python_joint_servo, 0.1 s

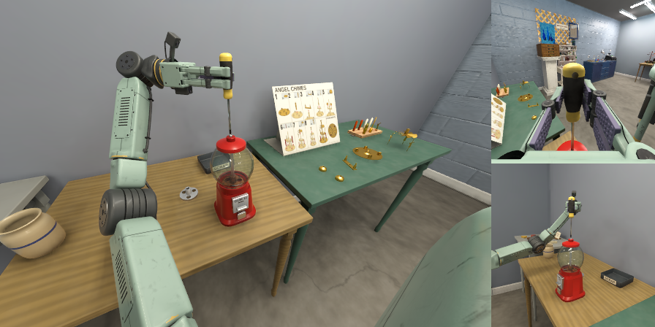R joints -8 92 31 58 33 99 41, 641 -260 477, -70 -71 -4, -71 70 1, 31. Torso joints 617. Base. Camera 230 -49 521, 70 -46 -55, -55 -83 0
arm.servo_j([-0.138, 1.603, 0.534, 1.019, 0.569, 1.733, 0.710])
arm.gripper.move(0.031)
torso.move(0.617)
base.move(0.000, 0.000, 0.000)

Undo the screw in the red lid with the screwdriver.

arm.servo_j([-0.136, 1.604, 0.535, 1.016, 0.568, 1.737, 0.711])
arm.gripper.move(0.019)
